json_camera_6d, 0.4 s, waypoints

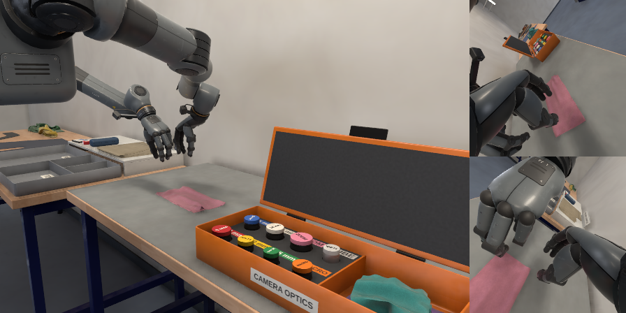R -172 -19 1303, -2 98 20, -64 -17 75, 40, tips 17 19 124, 26 75 125, 6 75 124, -13 40 66. L -249 -4 1246, 17 95 27, -63 -10 77, 40, tips 17 -18 123, 26 -75 125, 6 -75 125, -13 -40 67. Camera 397, 0 -98 -21
{"right": {"position": [-0.172, -0.019, 1.303], "rotation": [-0.769, 0.112, -0.630, -0.639, -0.168, 0.750], "gripper": 0.040, "thumb": [0.017, 0.019, 0.124], "index": [0.026, 0.075, 0.125], "middle": [0.006, 0.075, 0.124], "ring": [-0.013, 0.040, 0.066]}, "left": {"position": [-0.249, -0.004, 1.246], "rotation": [-0.754, 0.300, -0.584, -0.634, -0.099, 0.767], "gripper": 0.040, "thumb": [0.017, -0.018, 0.123], "index": [0.026, -0.075, 0.125], "middle": [0.006, -0.075, 0.125], "ring": [-0.013, -0.040, 0.067]}}

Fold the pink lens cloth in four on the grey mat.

{"right": {"position": [-0.170, 0.047, 1.317], "rotation": [-0.763, 0.114, -0.636, -0.646, -0.167, 0.745], "gripper": 0.040, "thumb": [0.017, 0.019, 0.124], "index": [0.026, 0.075, 0.125], "middle": [0.006, 0.075, 0.124], "ring": [-0.013, 0.041, 0.066]}, "left": {"position": [-0.249, 0.062, 1.260], "rotation": [-0.753, 0.299, -0.586, -0.635, -0.097, 0.767], "gripper": 0.040, "thumb": [0.017, -0.018, 0.123], "index": [0.026, -0.075, 0.125], "middle": [0.006, -0.075, 0.125], "ring": [-0.013, -0.040, 0.067]}}
